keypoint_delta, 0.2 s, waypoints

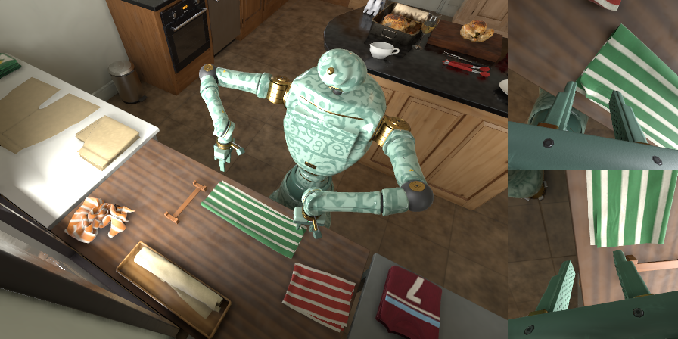R -114 973 722, -4 99 -11, -36 -11 -93, 48. L 215 975 419, 0 100 -1, -99 0 11, 42. Base. Camera 1920, 1 81 58, 100 -2 0

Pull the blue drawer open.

R491500515507502495484498497 L500500500 B500500500
